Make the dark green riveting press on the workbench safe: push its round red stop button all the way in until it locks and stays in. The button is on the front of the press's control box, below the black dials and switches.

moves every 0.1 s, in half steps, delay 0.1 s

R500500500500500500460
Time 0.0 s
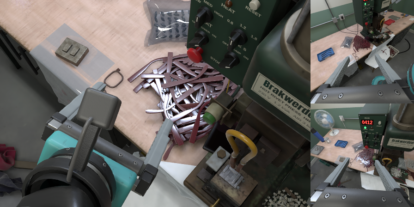C566 R490600293523565573587520455080e494603200 L391609325578559520526498403080e305628317

R507502508500500500460
R517504517499502498460
R530512532499504496460
R541522544500506494460
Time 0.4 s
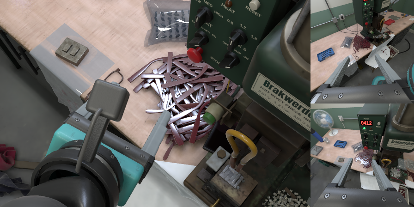C566 R493600296524565572587519454055e494602201 L391609325578559520526499403080e305628317

R546536555499510493460
R544550562498512491460
R535566565496512490467
R524578561498512489500
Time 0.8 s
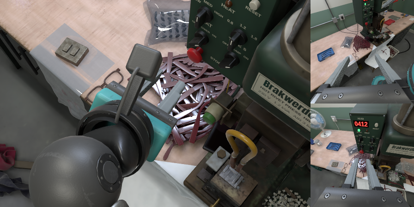C566 R502610308532565569584514448019e498600206 L391609325578559520526498403080e305628317

R513584555498512489500
R508588549499512490500
R504590547499512490500
R500590545498512489500
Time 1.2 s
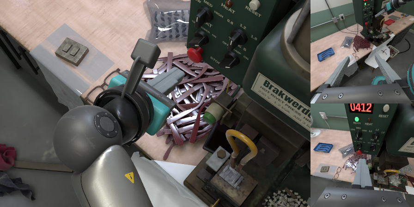C566 R505628320543563565580507440000e503599217 L391609325578559520526498403080e305628317

R501582544499510490500
R506570543499508493500
R510552539498506494500
R513534536
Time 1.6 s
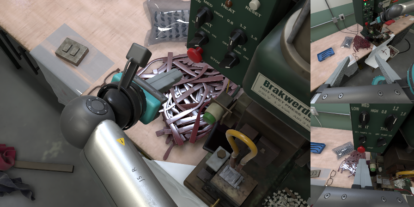C566 R505645329551561561576501435000e507604232 L391609325578559520526499403080e305628317

R515518529
R516508521
R511502512
hold
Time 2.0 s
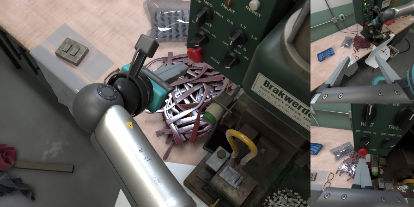C566 R508648335552560560576500434000e508608238 L391609325578559520526499403080e305628317

hold
hold
hold
R503498503
R505498506
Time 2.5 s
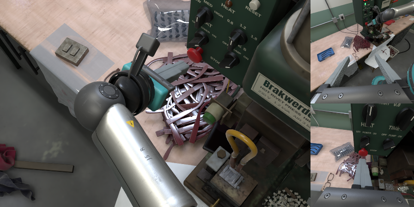C566 R509648335552560560576500435000e508608239 L391609325578559520526498403080e305628317

R507498508
R507498508
R508498509
R508498509
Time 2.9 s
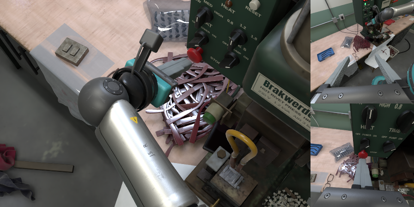C566 R510648337552560560576500435000e508608240 L391609325578559520526498403080e305628317

R508498509
R507498508
R507500508
R508500509
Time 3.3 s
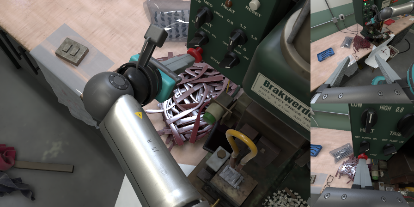C566 R511648338552560560576500435000e508609241 L391609325578559520526498403080e305628317

R509500511
R509500511
R509502511
R513502515
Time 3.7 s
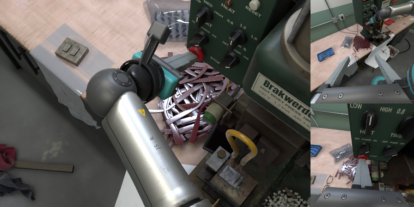C566 R512647339552561560576500435000e508609241 L391609325578559520526499403080e305628317

R516502518
R520502523
R522500526
R526500530
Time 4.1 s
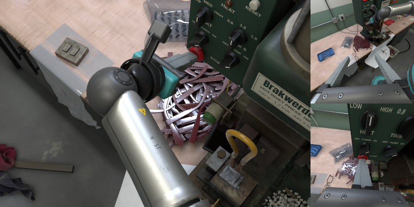C566 R512647339552562560576500435000e508609242 L390609324578559520526499403080e305628317

R530500532
R533500535
R537500539
R509508511498500501500
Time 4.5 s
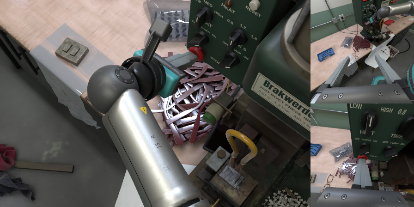C566 R512647339551563559576500435000e508610243 L390609323578559520526499403080e305628317

hold
hold
hold
hold
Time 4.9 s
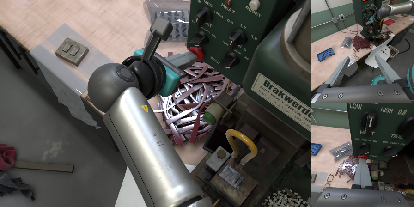C566 R512647339551563558576500435000e508609242 L390609324578559520526499403080e305628317

hold
R495508497498500501500
R479506479495500504540
R455498452492500507540
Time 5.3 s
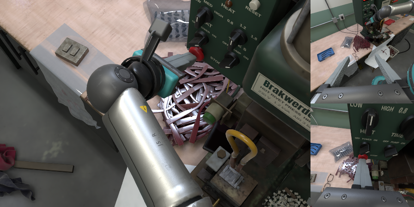C566 R511648339550564558576500435000e508609242 L391609325578559520526498403080e305628317

R439484431491500508540
R442480434492500507540
R454480450494500505540
R468484467495500504540
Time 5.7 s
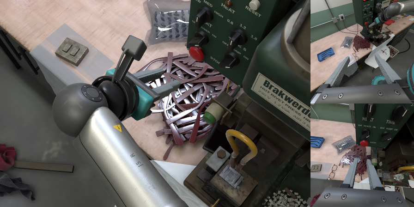C566 R500645326547569554576500435032e508606237 L391609325578559520526498403080e305628317

R480488477498500501540
R491494487500500500535
R497498497
hold
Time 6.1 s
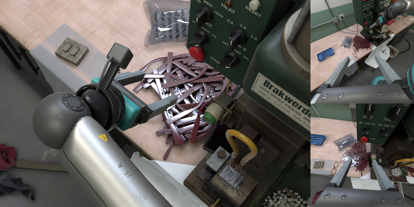C566 R496643321546570554576500435068e508605234 L391609325578559520526498403080e305628317

hold
hold
hold
R500500500
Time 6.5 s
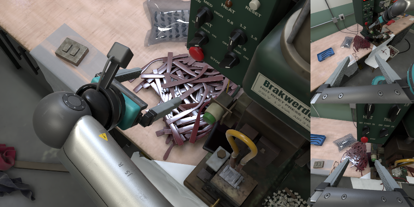C566 R496643322546570554576500435080e508605234 L391609325578559520526498403080e305628317

hold
hold
hold
hold
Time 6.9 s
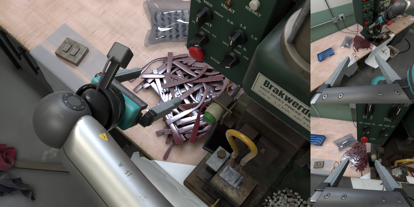C566 R496643322546570554576500435080e508605234 L391609325578559520526498403080e305628317

hold
hold
hold
hold
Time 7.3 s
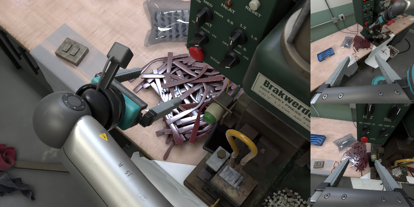C566 R496643322546570554576500435080e508605234 L391609325578559520526498403080e305628317

done
